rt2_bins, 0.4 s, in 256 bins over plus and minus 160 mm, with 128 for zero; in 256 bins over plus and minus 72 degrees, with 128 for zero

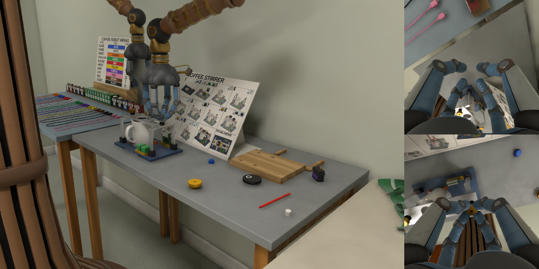R 400 -86 157, 0 0 -100, -86 -50 0, 18, tips 0 -18 178, 18 0 178, 0 19 178, -19 0 178. L 576 310 207, 0 0 -100, 96 28 0, 36, tips 0 28 179, 28 0 179, 0 -27 179, -28 0 178. Base. Camera -281 -1000 452, 66 68 -31, 72 -69 1

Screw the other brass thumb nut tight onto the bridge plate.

0 129 127 121 128 128 128 251 128 128 128 128 128 128 128 128 128 128 128 128 128 128 128 128 128 128 208 128 128 128 128 128 128 128 128 128 128 128 128 128 128 128
